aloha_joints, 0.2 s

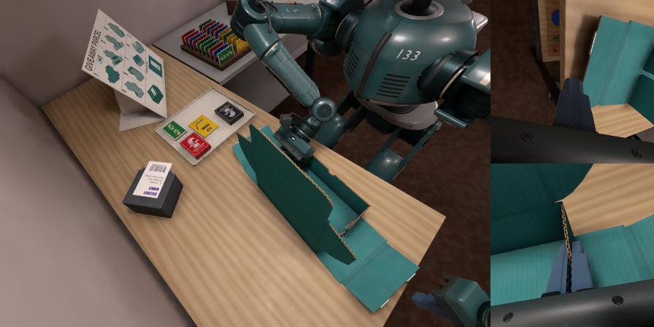R joints 112 8 -120 118 -135 81 -56, 478 -6 50, 82 -2 -57, -2 -100 0, 2. L joints 90 76 -83 85 111 -91 9, 450 418 62, 4 -38 -92, -3 -92 38, 0. Torso joints 244. Base. Camera 690 276 617, -24 -50 -83, -81 58 -12
[1.566, 1.325, -1.453, 1.483, 1.943, -1.580, 0.157, 0.00, 1.961, 0.142, -2.088, 2.067, -2.354, 1.415, -0.982, 0.02, 0.244, 0.000, 0.000, 0.000]

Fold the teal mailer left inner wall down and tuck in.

[1.506, 1.295, -1.472, 1.435, 1.957, -1.543, 0.122, 0.00, 1.955, 0.133, -2.101, 2.067, -2.375, 1.428, -0.965, 0.00, 0.244, 0.000, 0.000, 0.000]
